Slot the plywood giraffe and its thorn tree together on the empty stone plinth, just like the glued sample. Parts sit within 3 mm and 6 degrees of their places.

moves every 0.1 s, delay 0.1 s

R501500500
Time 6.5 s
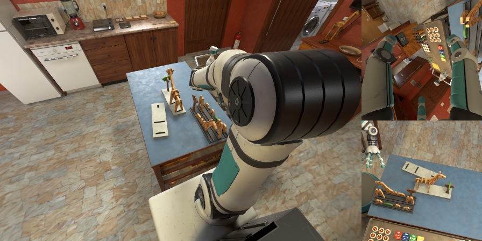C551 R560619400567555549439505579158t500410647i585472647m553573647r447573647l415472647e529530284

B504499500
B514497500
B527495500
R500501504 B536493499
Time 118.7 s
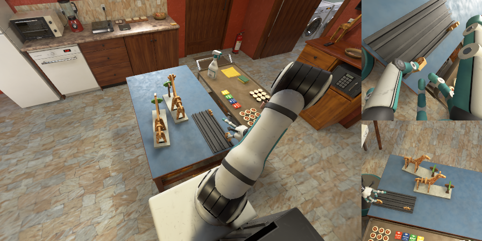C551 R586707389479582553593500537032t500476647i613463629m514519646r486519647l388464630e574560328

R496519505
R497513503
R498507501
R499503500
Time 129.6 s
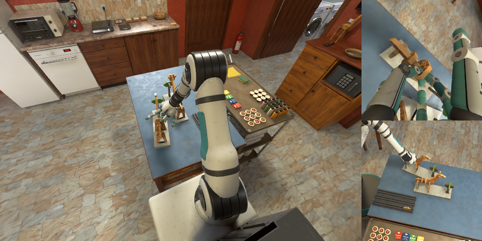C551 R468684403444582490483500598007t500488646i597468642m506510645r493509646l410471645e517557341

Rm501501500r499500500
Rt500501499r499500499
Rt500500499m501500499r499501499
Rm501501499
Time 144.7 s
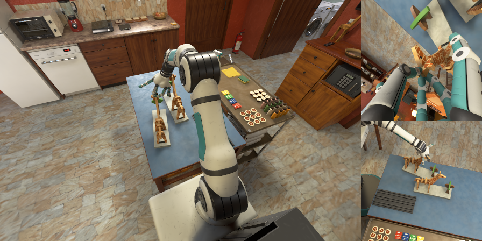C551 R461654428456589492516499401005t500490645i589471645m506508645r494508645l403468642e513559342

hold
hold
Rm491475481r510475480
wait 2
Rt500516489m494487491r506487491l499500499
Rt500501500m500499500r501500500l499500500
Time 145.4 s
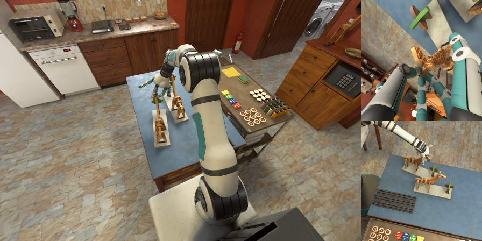C551 R461654428456589492516499401005t500490645i589471645m506508645r494508645l403468642e513559342

Rt500499500m500501500r500501500
Rm501501500r500501500l499499499
Rt500501499
Rt500500499i502499499m502501500r500501500l499500500
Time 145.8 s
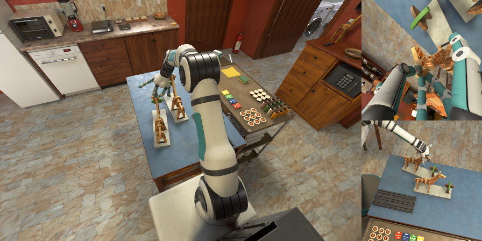C551 R461654428456589492516499401010t500486647i589471645m506510645r493510646l403468642e513559342

Rt500497498i503499499m504504500r498503499l499500499
Rt500494499i512496494m506507501r497505500l492498494
Rt500493500i513496492m507508502r497505501l490497493
Rt500496501i513496492m507508502r497504501
Rt500499501i512496491m507508503l494498495
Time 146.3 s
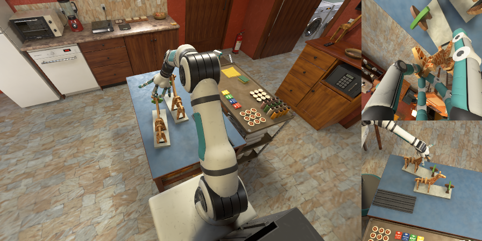C551 R461654428456589492516499401020t500480646i600467639m509513644r490515646l397467638e513559342

Ri510497492m507507504l493498494
Rm507507504l494498494
Ri504499496m507507505
Rl497499497
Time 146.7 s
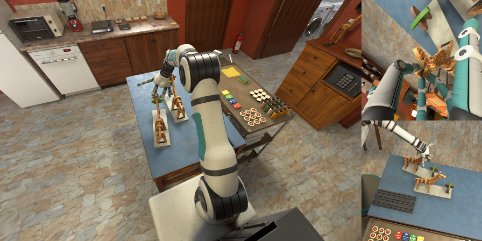C551 R461654428456589492516499401023t500480646i610464632m510515644r488516646l390465632e513559342

R502499499m507507505
R502496499i504499496m508508505
R503491499m508507505
R504484499m506506504
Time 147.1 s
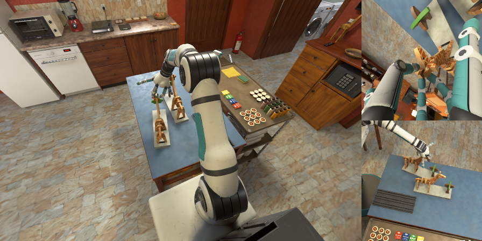C551 R461653428456589492516499401027t500480646i610465632m515519648r488516646l387464629e514559341

R506476497501500501500m497497499
R508472493503499503500m494495497
R510470485505498504500t500496500m497498497r497503500
R513469476507498506500t500493500m501503498r495506500
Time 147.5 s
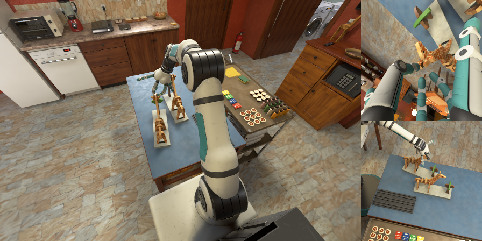C551 R463643426454588494517502401026t500480647i611464631m514519648r488516646l387464629e517552335

R515470468509498507500t500493500
R517474463510498507500m503504500
R517479460511498506500
R516483459511500505500
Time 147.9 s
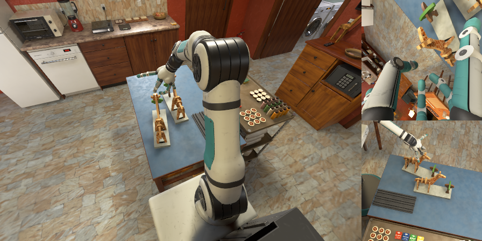C551 R468633415446584503519515403038t500473646i611464631m516522646r484521646l387464629e522541321

R515487460510501503500r500501500
R514491464510503502500
R512495472508503502500
R509497481505502501500
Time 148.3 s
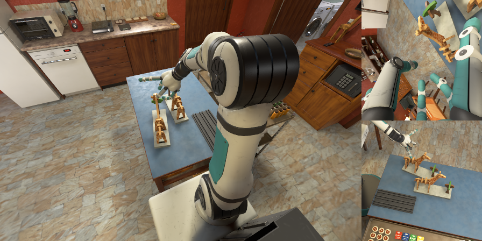C551 R475627398442579519515534407040t500472646i611464631m517523646r484523646l387464629e528531295

R505499490502501500500
hold
hold
R501499500
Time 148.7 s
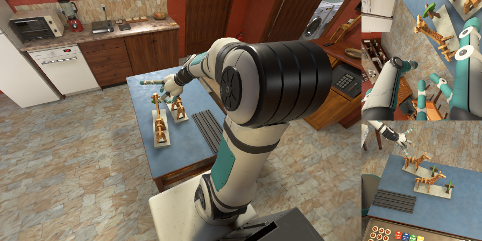C551 R476626395442578523513537408040t500472646i611464631m517523646r484523646l387464629e528531291

hold
hold
hold
hold
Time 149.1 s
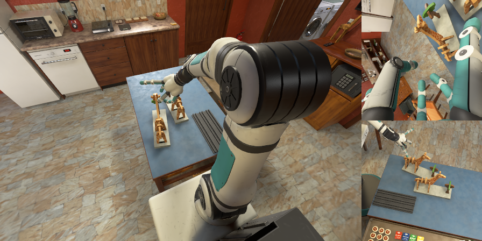C551 R476626395442578523513537408040t500472646i611464631m517523646r484523646l387464629e528531291

hold
hold
hold
hold
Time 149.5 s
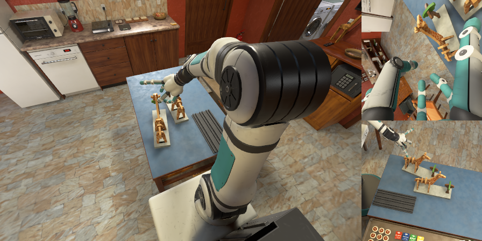C551 R476626395442578522513536408040t500472646i611464631m517523646r484523646l387464629e528531291

done
